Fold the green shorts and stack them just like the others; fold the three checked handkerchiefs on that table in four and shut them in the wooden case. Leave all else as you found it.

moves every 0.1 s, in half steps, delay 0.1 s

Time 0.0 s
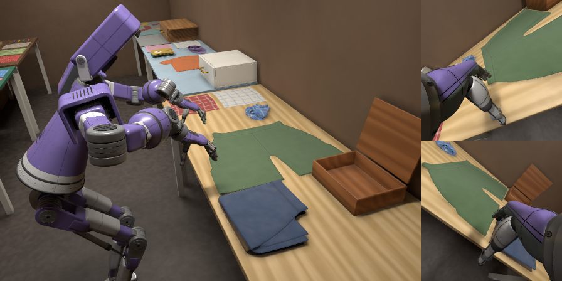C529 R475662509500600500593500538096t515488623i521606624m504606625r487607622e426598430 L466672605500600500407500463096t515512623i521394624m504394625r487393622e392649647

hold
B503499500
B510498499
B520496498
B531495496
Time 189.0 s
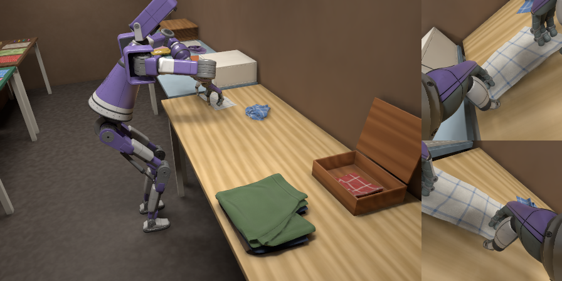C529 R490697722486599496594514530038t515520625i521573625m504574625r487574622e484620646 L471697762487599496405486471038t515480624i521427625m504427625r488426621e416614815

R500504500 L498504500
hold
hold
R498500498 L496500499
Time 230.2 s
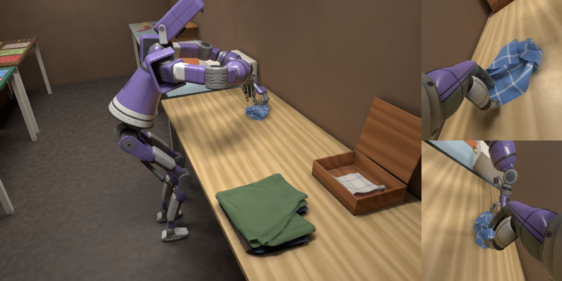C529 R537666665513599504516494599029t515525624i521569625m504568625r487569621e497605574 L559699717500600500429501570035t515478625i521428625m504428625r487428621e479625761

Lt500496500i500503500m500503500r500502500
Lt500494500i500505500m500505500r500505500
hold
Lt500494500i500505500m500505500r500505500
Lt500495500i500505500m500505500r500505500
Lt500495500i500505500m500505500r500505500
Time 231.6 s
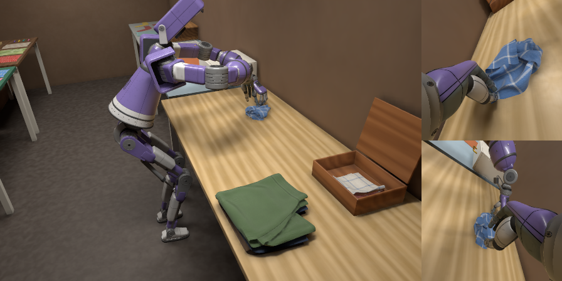C529 R537666665513599504516494599029t515525624i521569625m504568625r487569621e497605574 L559699717500600499429501570001t515462625i521447626m504447626r487446622e479625761

Lt500498499i500506498m500506499r500505500
Lt501491497i499506498m500503499r500505500
Lt502478492i498513495m501505497
Lt504466485i497519491m501508495
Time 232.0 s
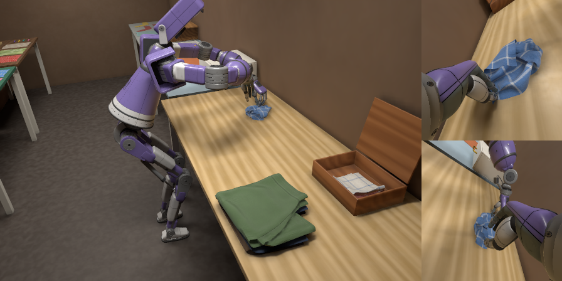C529 R537666665513599504516494599029t515525624i521569625m504568625r487569621e497605574 L559699716501600499429501570000t515463625i521448626m504450626r487452622e479625761

Lt505463482i498522490m501509495
hold
hold
hold
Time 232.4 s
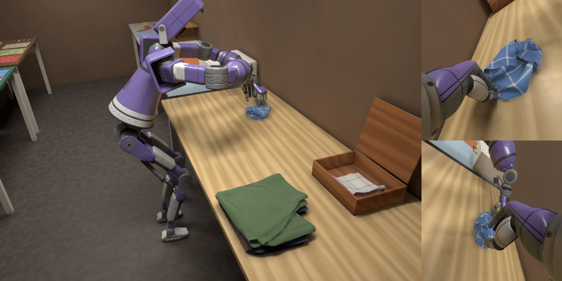C529 R537665665513599504516494599029t515525624i521569625m504568625r487569621e497605574 L559699716501600499429501570000t514459625i521447626m504452624r487454622e479625762

hold
hold
Lt505466483
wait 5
L498496500
L498484502
L498470502e497472510
L494458503
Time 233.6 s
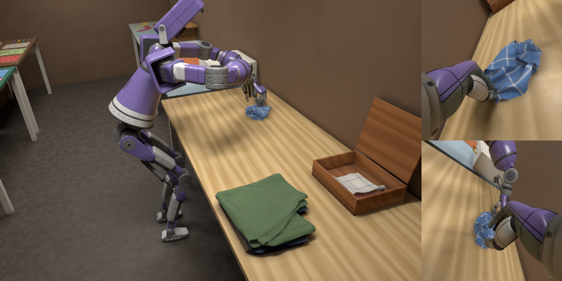C529 R537666665513599504516494599029t515525624i521569625m504568625r487569621e497606574 L559696717500600499429501570000t514459625i521447626m504452624r487454622e479622763

L492454503
L491456505
L484458504
L481460506
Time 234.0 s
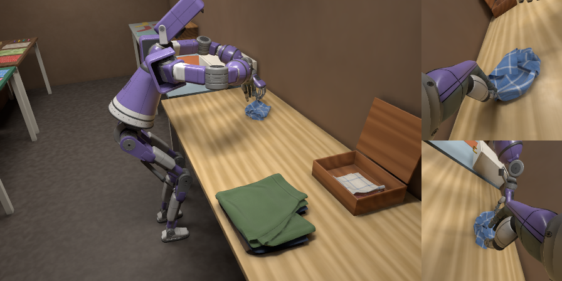C529 R537665665513599504516494599029t515525624i521569625m504568625r487569621e497606574 L557687717501600499429501570000t514459625i521447626m504452624r487454622e477615767

L479460507
L477460507e481466523
L477462507e480464521
L479464507
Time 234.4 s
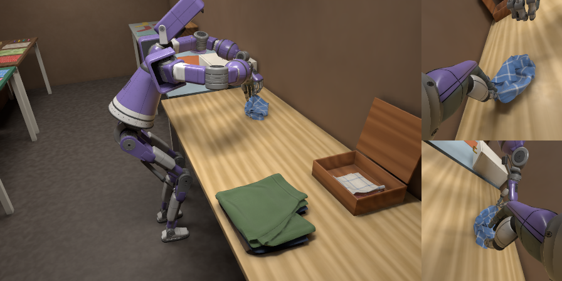C529 R537665665513599504516494599029t515525624i521569625m504568625r487569621e497606574 L552678719501600499429501570000t514459625i521447626m504452624r487454622e473608772

L483470506
L486478504
L492490503
hold
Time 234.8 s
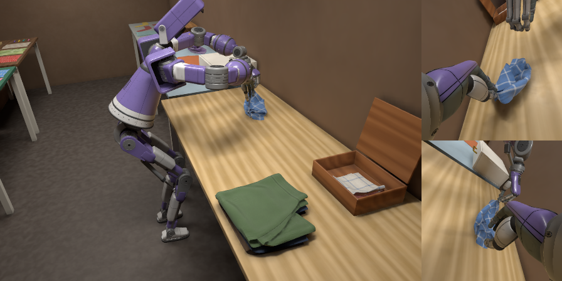C529 R537666665513599504516494599029t515525624i521569625m504568625r487569621e497606574 L548672720501600499429501570000t514459625i521447626m504452624r487454622e470605775

hold
hold
hold
L496488501
L492476499
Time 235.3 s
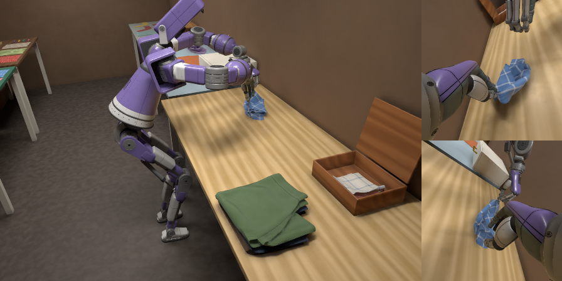C529 R537666665513599504516494599029t515525624i521569625m504568625r487569621e497606574 L548672720500600499429501570000t514459625i521447626m504452624r487454622e470604775

L488464500
L482456500
L482450498e481464508
L482450498
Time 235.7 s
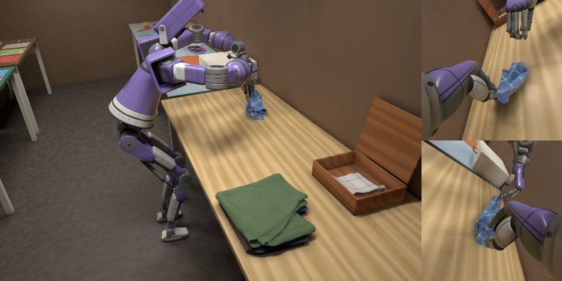C529 R537666665513599504516494599029t515525624i521569625m504568625r487569621e497606574 L545663720501600499429501570000t514459625i521447626m504452624r487454622e467599777

L482450498
L482450498
L482452498
L482454498
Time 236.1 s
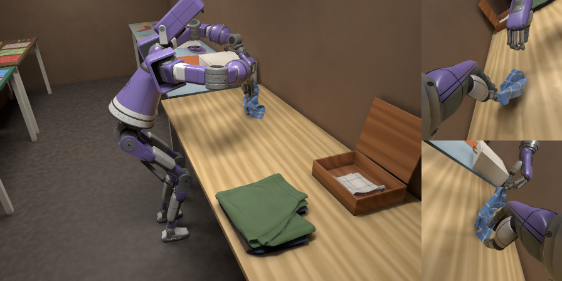C529 R537666665513599504516494599029t515525624i521569625m504568625r487569621e497606574 L541652720501600500429501570000t514459625i521447626m504452624r487454622e463593779

L484462500
L490472501
L496486501
L500496498
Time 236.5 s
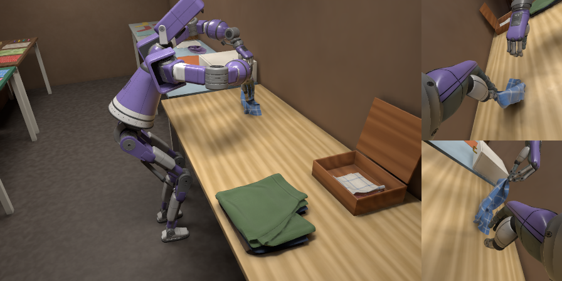C529 R537666665513599504516494599029t515525624i521569625m504568625r487569621e497606574 L538644720501600499429501570000t514459625i521447626m504452624r487454622e461591780

L500500498
hold
hold
hold
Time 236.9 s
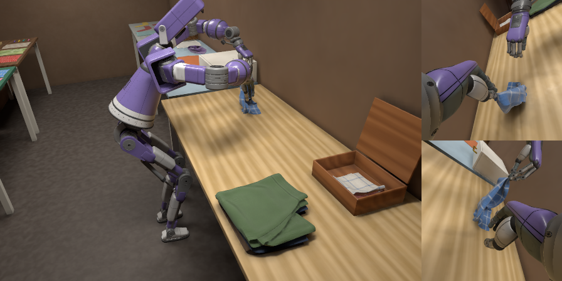C529 R537666665513599504516494599029t515525624i521569625m504568625r487569621e497606574 L538644720500600499429501570000t514459625i521447626m504452624r487454622e461591780

hold
hold
hold
hold
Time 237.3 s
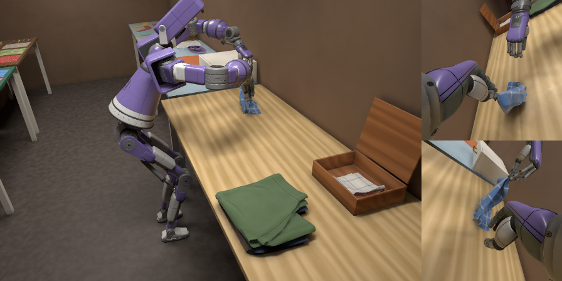C529 R537666665513599504516494599029t515525624i521569625m504568625r487569621e497606574 L538644720500600499429501570000t514459625i521447626m504452624r487454622e461591780

hold
hold
hold
hold
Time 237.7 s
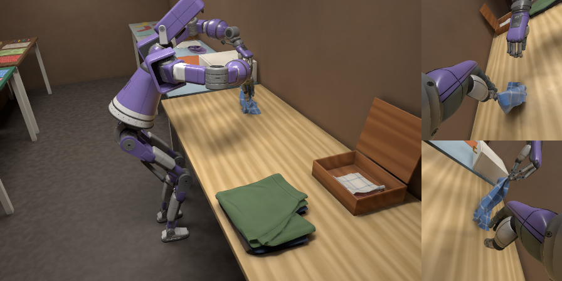C529 R537666665513599504516494599029t515525624i521569625m504568625r487569621e497606574 L538644720500600499429501570000t514459625i521447626m504452624r487454622e461591780

L500498500
L498488498501500496500e496486499
L495476495503500492500e490476499
L493462491503500490500
L493450489504500487500
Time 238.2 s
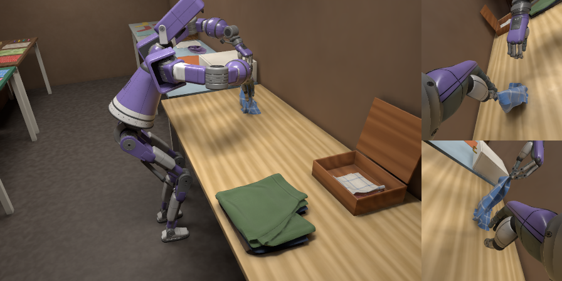C529 R537665665513599504516494599029t515525624i521569625m504568625r487569621e497606574 L537641719504600501429503570000t514459625i521447626m504452624r487454622e459587780

L493446489504500485500
L493444489506500483500
L492446487506500483500
L490446487504500485500
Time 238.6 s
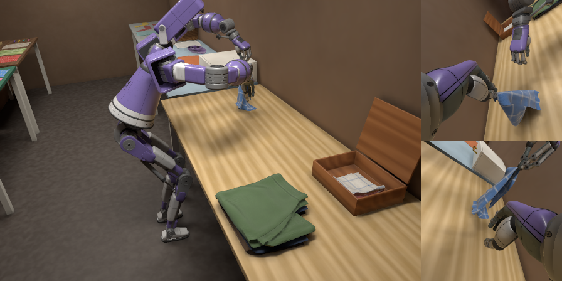C529 R537666665513599504516494599029t515525624i521569625m504568625r487569621e497606574 L536629717516599505430508571000t514458625i521447626m504452624r487454622e455581780

L491448489504500485500e486486502
L493448489504500485500e490494503
L495458491505500489500e496500502
L495472493503500492500e498502502
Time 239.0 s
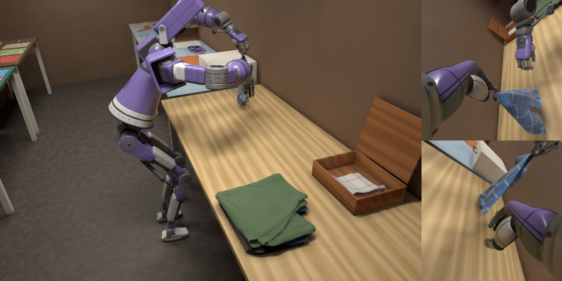C529 R537666665513599504516494599029t515525624i521569625m504568625r487569621e497606574 L535617714527596507431514571000t513456624i521447626m504452625r487454622e453579780

L498484496
hold
hold
hold
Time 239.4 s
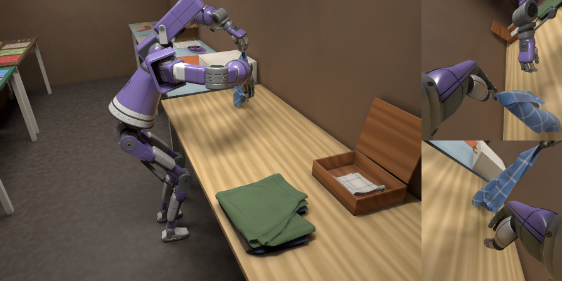C529 R537666665513599504516494599029t515525624i521569625m504568625r487569621e497606574 L534614713530595508431515571000t513456624i521447626m504451625r487454622e453579781

hold
hold
hold
hold
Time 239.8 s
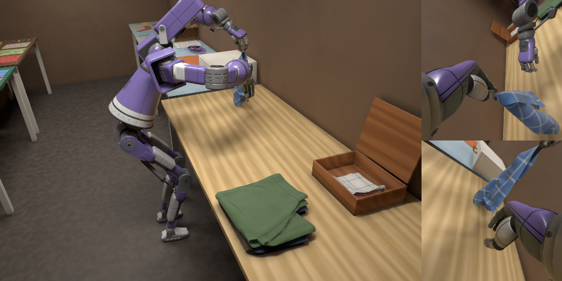C529 R537666665513599504516494599029t515525624i521569625m504568625r487569621e497606574 L534614713530595508431515571000t513456624i521447626m504451625r487454622e453579781

hold
hold
hold
hold
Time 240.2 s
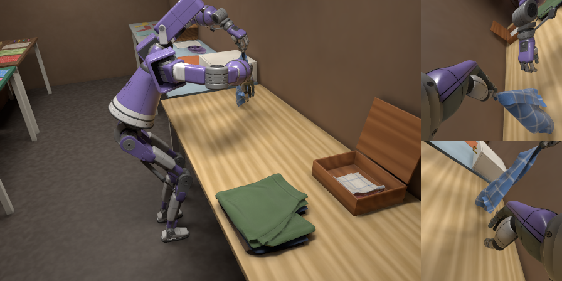C529 R537666665513599504516494599029t515525624i521569625m504568625r487569621e497606574 L534614713530595508431515571000t513456624i521447626m504451625r487454622e453579781

hold
hold
hold
hold
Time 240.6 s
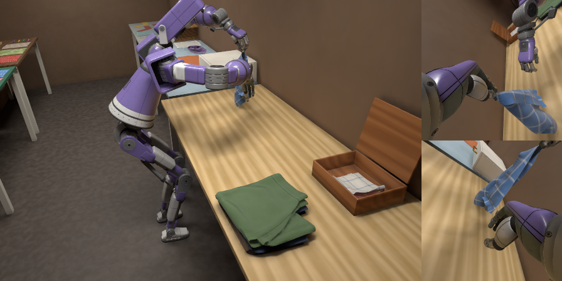C529 R537666665513599504516494599029t515525624i521569625m504568625r487569621e497606574 L534614713530595508431515571000t513456624i521447626m504451625r487454622e453579781

hold
hold
hold
hold
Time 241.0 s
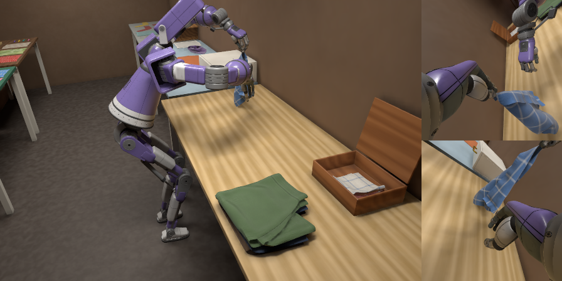C529 R537666665513599504516494599029t515525624i521569625m504568625r487569621e497606574 L534614713530595508431515571000t513456624i521447626m504451625r487454622e453579781

hold
hold
hold
hold
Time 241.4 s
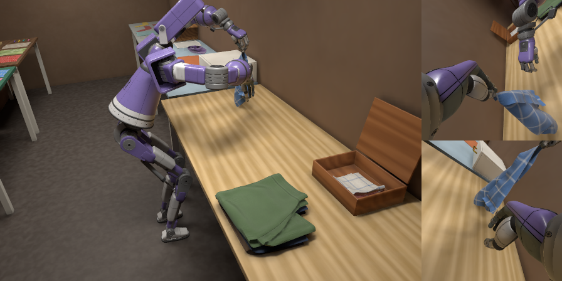C529 R537666665513599504516494599029t515525624i521569625m504568625r487569621e497606574 L534614713530595508431515571000t513456624i521447626m504451625r487454622e453579781

hold
hold
hold
hold
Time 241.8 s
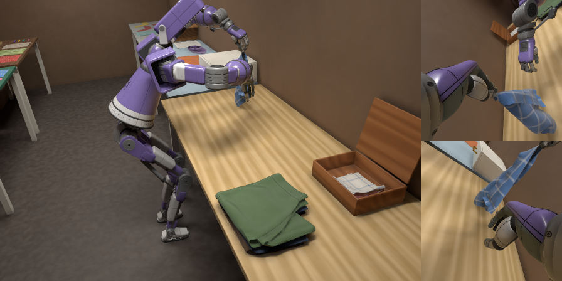C529 R537666665513599504516494599029t515525624i521569625m504568625r487569621e497606574 L534614713530595508431515571000t513456624i521447626m504451625r487454622e453579781

hold
hold
hold
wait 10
R500498500502504502500t500498500i500502500m500502500r500502500 L500498500500496500500
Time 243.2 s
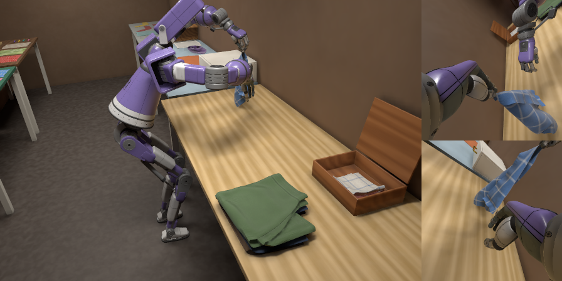C529 R537666665513599504516494599029t515525624i521569625m504568625r487569621e497606574 L534614713530595508431515571000t513456624i521447626m504451625r487454622e453579781

R502496500507510505500 L500496500500492500500
R502496500511516509500 L500494498500488500500
R504494499515518510500 L500492498500484498500e503494494
R504494501515520510500 L500492498500484498500e505498495
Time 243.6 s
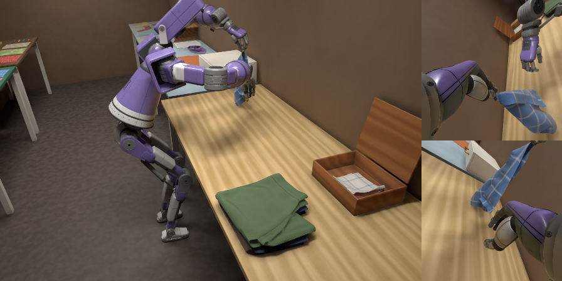C529 R537665665508599510526488596032t515523624i521571625m504570625r487571621e495607572 L534613713530595511425516565000t513456624i521447626m504451625r487454622e453577780

R504494503515520510500 L502494500500482500500e507496493
R502496504515520510500 L502494500500482500500
R502498504516520512500 L500492498500484500500m501509495e509498493
R502498504516520512500 L500492498500484500500e511502493
